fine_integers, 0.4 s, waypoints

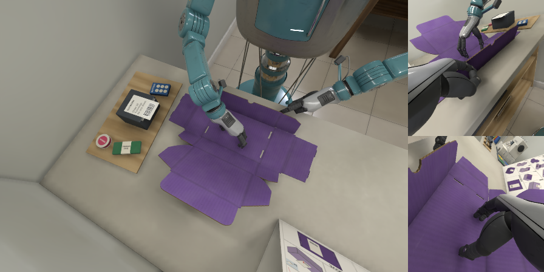R 512 -4 17, 1 0 -100, 25 97 1, 71, tips 14 5 124, 21 89 126, 4 93 125. L 316 155 32, -8 -42 -90, -90 43 -11, 0, tips 32 -78 95, 29 -110 121, 6 -40 64. Base. Camera 753 84 657, -28 -26 -93, -48 87 -10
51182,-406,1705,3975,31109,88,7087,1376,490,12442,2060,8892,12587,376,9261,12485,31644,15481,3181,14705,-23886,4590,0,3246,-7764,9468,2862,-10956,12119,557,-4043,6382,0,0,0

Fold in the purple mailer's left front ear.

50895,-738,305,4028,31170,-12,7648,1476,136,12441,2152,9226,12551,378,9279,12486,31928,19392,1540,16063,-20800,6625,0,3246,-7841,9478,2793,-10960,12122,560,-3979,6370,-5,2,-1
